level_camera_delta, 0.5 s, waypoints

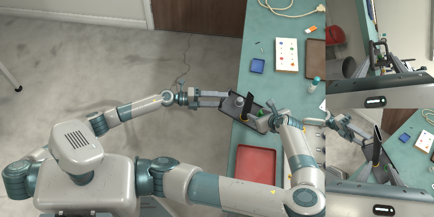R 290 1226 654, -20 76 62, 94 -3 34, 56. L 171 1287 764, 100 4 -6, 4 -100 0, 71. Camera 2213, -7 87 49, 100 8 0

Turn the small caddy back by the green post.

R556510524491438496497 L500500500500500500490
